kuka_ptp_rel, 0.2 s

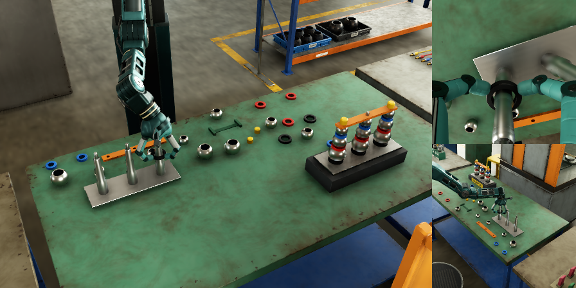R joints 5 39 49 38 -72 108, 616 18 903, 0 0 -100, -50 -86 0, 42, tips 0 -29 138, 25 15 137, -26 15 138. Torso joints 788. Base. Camera 1724 20 1806, -78 13 -62, 16 99 0

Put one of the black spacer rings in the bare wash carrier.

PTP_REL {A1 0.00, A2 0.19, A3 -1.51, A4 0.27, A5 1.04, A6 -0.85}
GRIP(43.1)
SET_thumb({thumb_x 0.0, thumb_y -5.0, thumb_z 1.1})
SET_index({index_x 6.2, index_y 3.1, index_z 2.5})
SET_middle({middle_x -6.4, middle_y 4.2, middle_z 2.8})
